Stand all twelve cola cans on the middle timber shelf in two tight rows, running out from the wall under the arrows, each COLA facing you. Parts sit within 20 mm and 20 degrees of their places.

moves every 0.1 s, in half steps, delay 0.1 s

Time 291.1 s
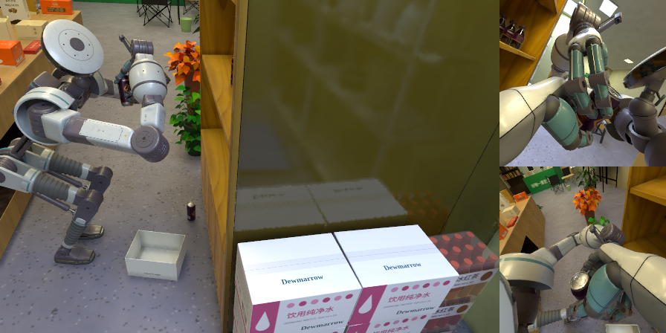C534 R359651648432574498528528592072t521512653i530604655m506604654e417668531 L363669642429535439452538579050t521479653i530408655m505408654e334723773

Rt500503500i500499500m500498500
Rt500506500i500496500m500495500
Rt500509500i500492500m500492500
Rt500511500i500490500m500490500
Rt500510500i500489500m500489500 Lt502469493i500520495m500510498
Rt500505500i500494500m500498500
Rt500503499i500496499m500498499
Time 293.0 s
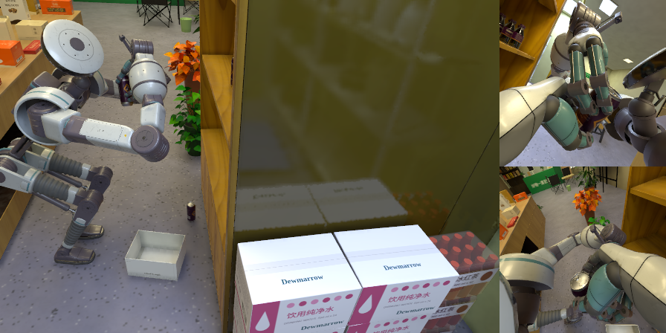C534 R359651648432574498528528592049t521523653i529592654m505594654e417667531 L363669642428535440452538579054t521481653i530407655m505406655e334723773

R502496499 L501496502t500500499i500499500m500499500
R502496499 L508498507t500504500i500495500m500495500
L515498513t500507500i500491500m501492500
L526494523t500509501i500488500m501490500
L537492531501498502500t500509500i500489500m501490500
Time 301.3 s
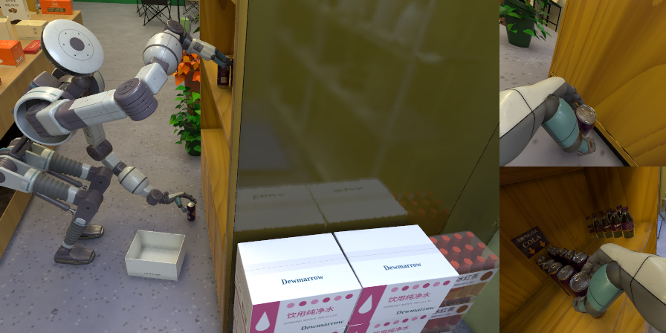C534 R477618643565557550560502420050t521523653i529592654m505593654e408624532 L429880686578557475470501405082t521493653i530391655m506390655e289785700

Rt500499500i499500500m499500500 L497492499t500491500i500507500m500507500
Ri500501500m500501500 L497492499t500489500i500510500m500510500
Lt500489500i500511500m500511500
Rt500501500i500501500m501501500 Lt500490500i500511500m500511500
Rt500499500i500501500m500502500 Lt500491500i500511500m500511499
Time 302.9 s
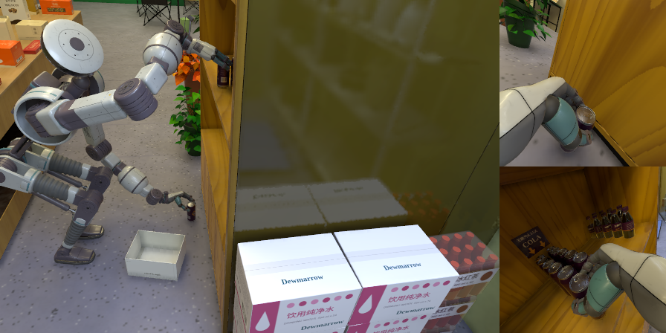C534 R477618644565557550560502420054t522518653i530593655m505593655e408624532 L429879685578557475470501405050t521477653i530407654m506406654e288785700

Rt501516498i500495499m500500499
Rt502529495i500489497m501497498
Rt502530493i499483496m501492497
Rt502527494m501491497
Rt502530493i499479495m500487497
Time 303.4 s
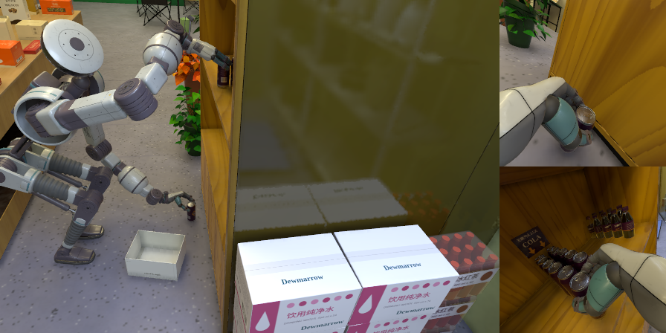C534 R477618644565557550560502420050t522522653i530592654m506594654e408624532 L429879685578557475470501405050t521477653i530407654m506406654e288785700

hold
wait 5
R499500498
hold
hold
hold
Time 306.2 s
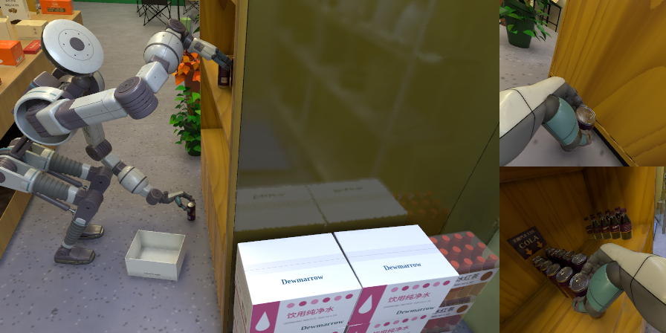C534 R479618643566559547557501418050t521522653i530591654m506593654e408623534 L429879685578557475470501405050t522477653i530407654m506406654e288785700

Rt501500500i500501500m499500500
Rt501500500
Rt501500500i500501500m500501500
Rt501500500i500501500
Rt500499500i500502500m501503500
Rt500496500i500506500m500506500
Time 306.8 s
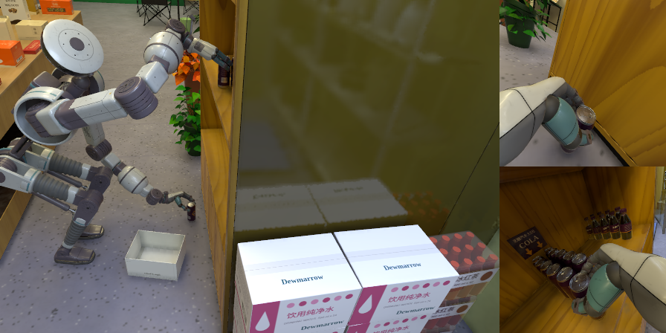C534 R478618643566559547557501418054t522519653i530593655m505594655e408623534 L429879685578557475470501405049t523477653i530407654m506407655e288785700

Rt499496500m500505500
Lt502470493
hold
Rt500501500
hold
Rt500502500
hold
R499500498
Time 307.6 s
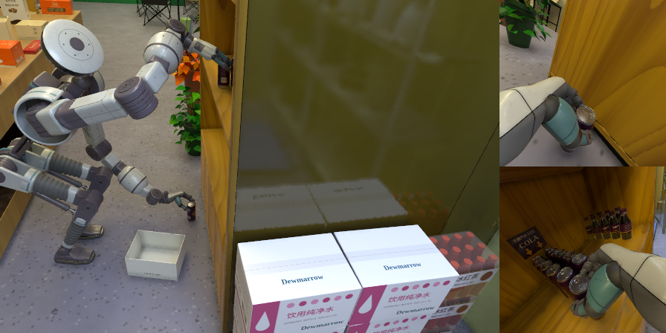C534 R479618643566559547557501418063t521516653i530599654m505600655e408623534 L429879685578557475470501405049t522477653i530407654m506407655e288785700

R496498495 L500492500
R489494492 L500480500
R479486483 L501464497500502500500
R469478477t500502500 L497454495501504502500
R457470469500498500500 L491446486502508504500
R447466467499494503500 L485444478503514505500t502470493
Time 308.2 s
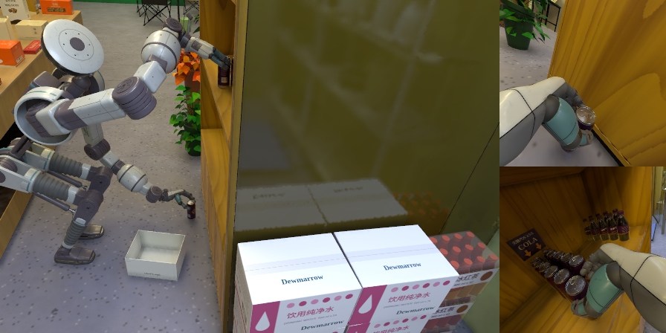C534 R475616640566559547557501418062t522516653i530599654m505600655e407622531 L429873685578558475468501405050t522477653i530407654m506406655e285785701

R439464465499488503500t499500500 L481446469503522505500
R436468464497482504500t500499500 L472454460503528507500e472478562
R434474467496476506500t500499500 L464462453504534509500
R434478472496470506500 L459468446505540511500
R433486476495466509500 L456468444504544509500
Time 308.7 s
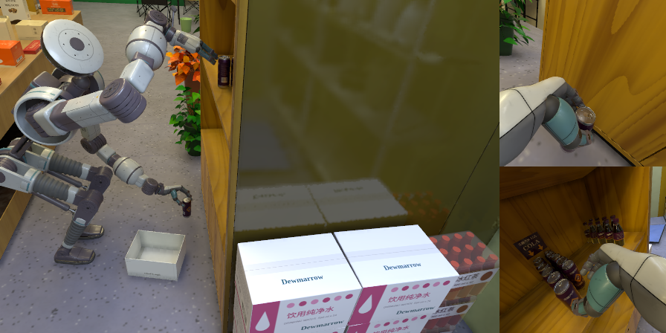C534 R458608631557562554568502427062t521517653i530599654m505600655e399621516 L421861674565565461448501415050t521477653i530408654m506406655e276779718

R434492478495464509500 L451462443503544505500
R438500481495464509500 L446454446502544504500
R441510483494464512500e477524447 L443448449500544500500
R445522486494464512500 L441440455498546496500
R447530492495464513500 L438434458498546492500
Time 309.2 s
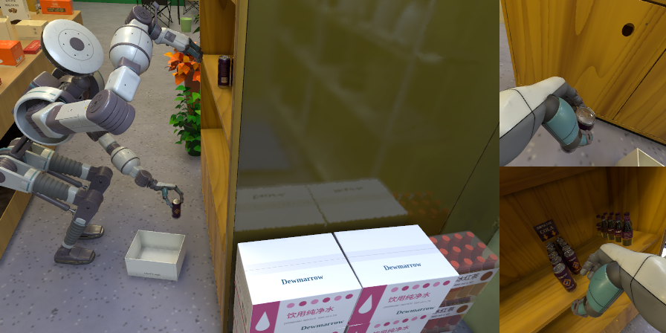C534 R441608626533568565587504451062t521517653i530599654m505600655e393626502 L407850660545568442420501440050t521477653i530408654m506406655e275767739

R451542494495464513500 L437426465498544487500
R455550499496464515500 L438420467498542486500
R458558500494464516500 L437414474497542484500
R460562504494464516500 L440410480498542481500
R461568505494464516500e497544479 L440406486497540479500
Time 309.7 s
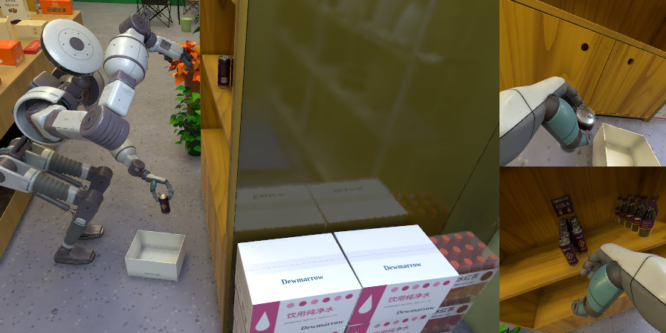C534 R427620626505574567597513479062t521517653i530599654m505600655e392637495 L390831651528564428405512473050t521477653i530408654m506406655e271753756

R461572507495466518500 L444404489496540478500e437464516
R461572507493466519500 L446402492496540478500
R462572509493468519500 L447398496496540478500
R462576509493468519500 L449398500498538477500e438472500
R460576510494468520500 L451396503498538477500e452470505
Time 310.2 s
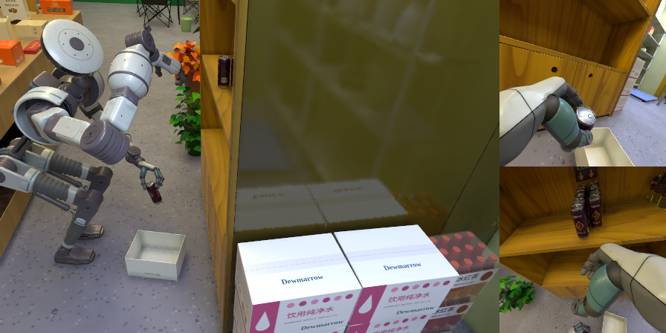C534 R416639627475576560596527506062t521517653i530599654m505600655e393648492 L374806648514559420405530506050t521477653i529408654m505406655e257743760

R460574508494468520500 L453394504498538477500e470464516
R459574506492468521500 L456392505496538478500e485460525
R460574504492468521500 L459392506496540478500e499458531
R460576504492470521500 L462392509497540479500e512456534
R461578501492470521500 L464392508498540481500e522456538
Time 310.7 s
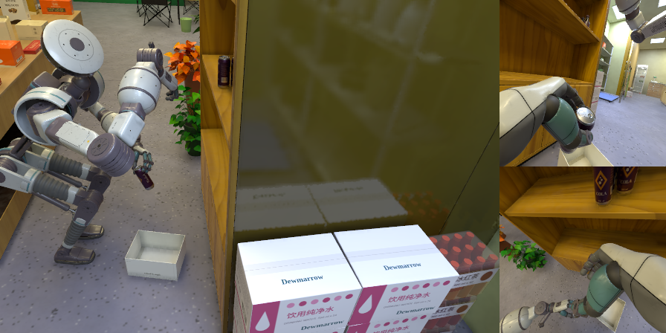C534 R405656628449572546586543528062t521517653i530599654m505600655e395658493 L363781649500557418418547532050t521477653i529408654m505406655e253734766

R460578499492470521500 L468394506496540482500e534458539
R458578495494470520500 L470396503496540482500
R459576493494470520500 L474396501496542482500
R458578491494468520500 L477402493497542484500e565484529
R459578488494468520500e506550513 L481408487496542486500
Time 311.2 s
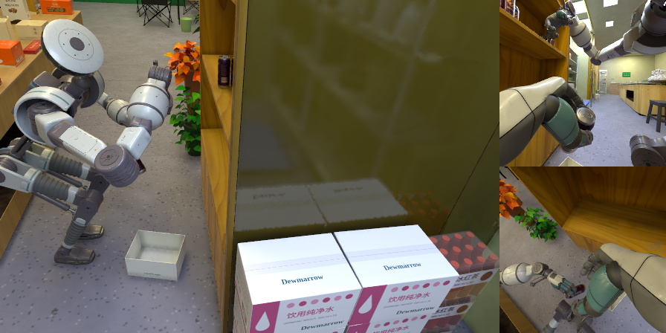C534 R394676627427563526567559545062t521517653i530599654m505600655e397671495 L353755651482558421443559557049t522477653i529408654m505407655e262723776

R459580488496468520500e502550510 L483414479497542488500e574534498
R459578484496468520500e502550510 L485418472495542489500e571578469
R459576484497468517500e502554513 L487430462495542489500e577612444
R461572483497470517500e502552513 L490440456495540489500e589622427
R461574483499470516500e500552513 L493446443495540489500e606628406
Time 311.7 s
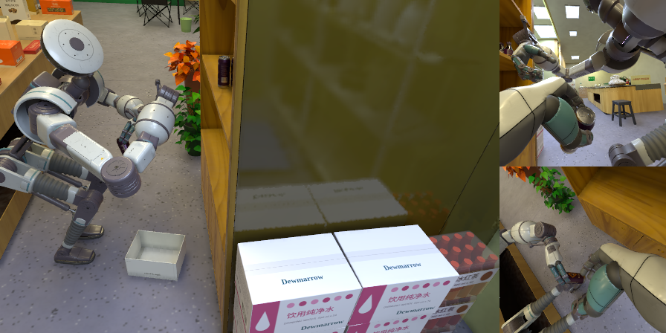C534 R382697622413549498538571559062t521517653i530599654m505600655e398687498 L347732644459560432477565572049t522477653i529408654m505407655e285740770

R459576479499468516500e498554514 L493452433494540492500e624624393
R459574479498468514500e499552516 L495456425494540492500e640598394
R460572481500468513500e500550518 L495462423494540492500
R464562484501472511500e499542516 L496468427493534490500
R469552486501476511500e498536514 L496476435494528492500
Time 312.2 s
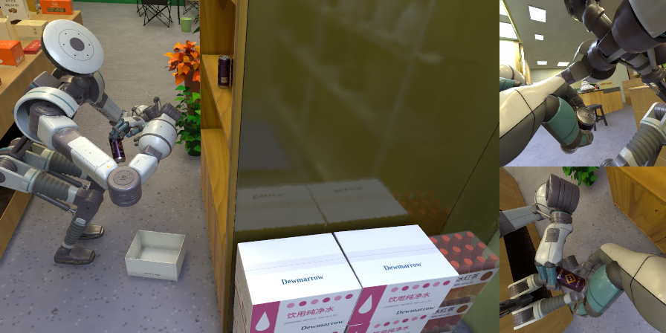C534 R372714616411537475514575564062t521517653i530599654m505600655e398697502 L345722629443562446506568573049t522477653i529408654m505407655e313760749

R477538489499484507500 L497482451496520495500
R483528492500488504500 L497488466496514497500
R492516497 L500494480496508497500
R497506499500496500500 L500496491
R500500500
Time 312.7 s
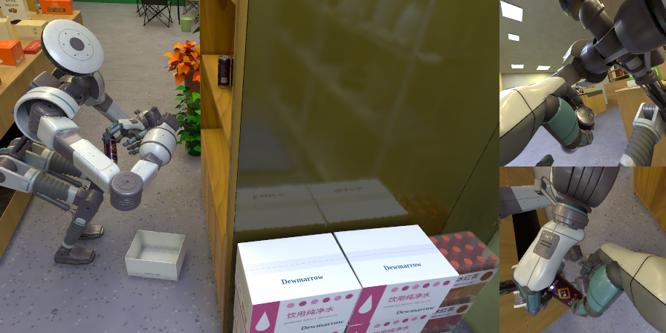C534 R367723613413532462499576565062t521517653i530599654m505600655e397704504 L343719618437564455522570568049t522477653i529408654m505407655e331765734

R498500501500500500500
R500500500 Lt501469492i500519496
R496500500t500496500i500504500m501503500
R485502501502500504500t500495500i500505500m501505500
R468506497503500505500
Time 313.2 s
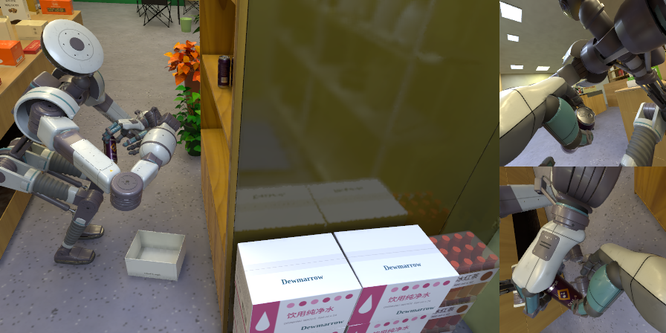C534 R366723613413532462499576565066t521515653i530601655m506601655e397705504 L343719617437564455522570568049t522477653i530408654m505407655e332766734

R455510493503502507500m500502500
R445512486503502505500i500501500e477512475
R440514484502502504500e476510474
R446514484e477508475
R455512484501500502500e479508479
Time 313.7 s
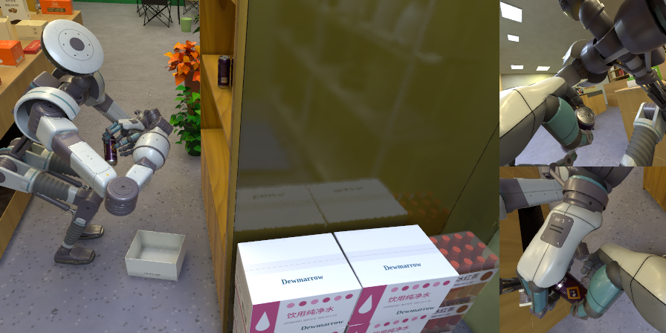C534 R355725611412529463496574567072t521512653i530604654m506604655e393708500 L343719617437564455522570568049t522477653i530408654m505407655e332766734

R467510487
R478508491 L500500500
R489504496
hold
hold
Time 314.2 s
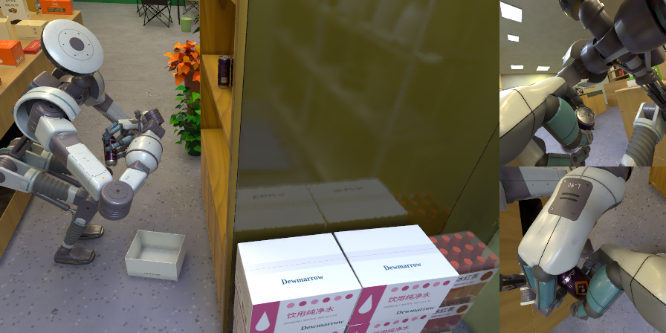C534 R347728608411528463496574567072t521512653i530604654m506604655e389709496 L343719617437564455522570568049t522477653i530408654m505407655e331766734

Rt500501500
Rt500504500i500496500m500496500
Rt500508500i500493500m500493500
Rt500510500i500490500m500490500
Rt500511500i500489500m500489500
Rt500510500i500489500m500489500 Lt500470492
Rt500504499i500497499m500499499
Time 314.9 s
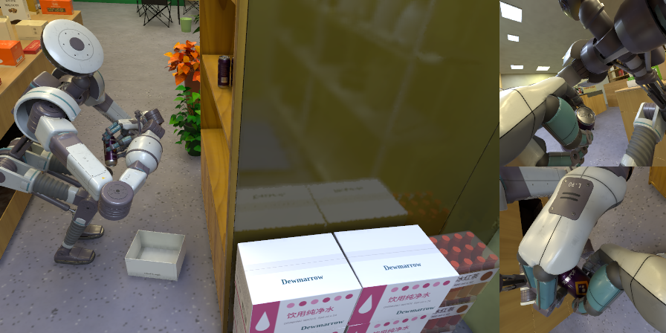C534 R347728608411528463496574567054t521521653i530595655m506595655e389709496 L343719617437564455522570568049t522477653i530408654m506407655e331766734

Rt501516497i500491498m500496498
Rt502528494i500484497m500493497
Rt502529493i500482496m500491497
Rt502531493i500479496m500488497
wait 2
Lt501471493i500518496
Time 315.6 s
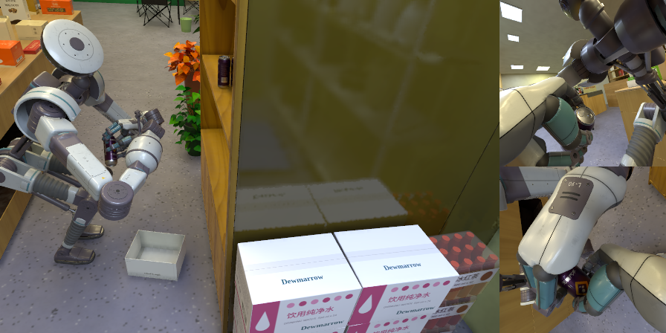C534 R347728608411528463496574567051t521522653i530593654m506593654e389709496 L343719617437564455522570568050t521477653i530408654m506406655e331766734

R500498500 Lt500486498i500509499m500505499
R500496500 L498498501500500500500t500501500i499500500m500500501
R500494500 L497496499i500499500m500499500
L499496498
R500494500 L500496500t500500499i500499500m500499500
L501496502t500501500i500499500m500498500
L504496505t500505500i500495500m500495500
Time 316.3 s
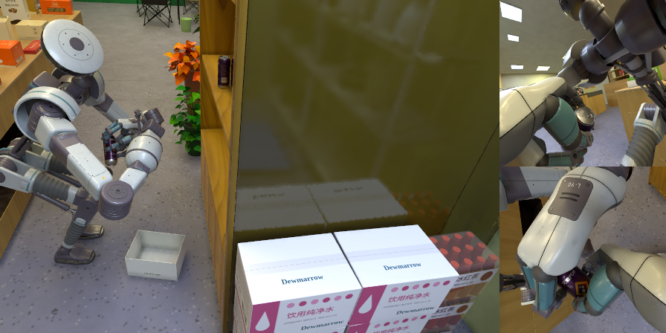C534 R347727608411528463496574567051t521523653i530593655m506594654e390709496 L343718617437564455522570568054t521480653i530406655m505405655e332765733

R500498500 L513496509t500509500i500491500m500492499
L523486516t500510500i500489500m500491499
R502498499 L529472524m500493500
R507498501502504499500 L530462539501498497500
R515496499501510497500 L527460553500496496500
